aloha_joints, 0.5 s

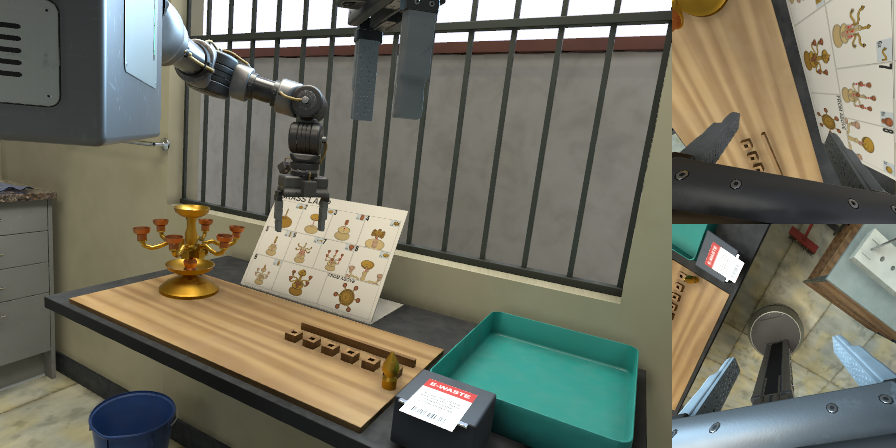R joints 122 27 -92 140 -75 27 -154, 350 -164 466, 0 0 -100, 0 -100 0, 110. L joints 70 74 -83 97 -78 -7 35, 411 547 219, 0 0 -100, 97 23 0, 100. Torso joints 932. Camera 215 -570 437, 24 95 -18, 97 -23 8
[1.220, 1.300, -1.454, 1.700, -1.362, -0.119, 0.614, 0.91, 2.135, 0.476, -1.614, 2.451, -1.303, 0.479, -2.682, 1.00, 0.932]

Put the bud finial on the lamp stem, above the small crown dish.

[1.357, 1.014, -1.676, 1.627, -1.294, -0.126, -0.097, 0.91, 2.137, 0.477, -1.613, 2.451, -1.303, 0.483, -2.682, 1.00, 0.930]
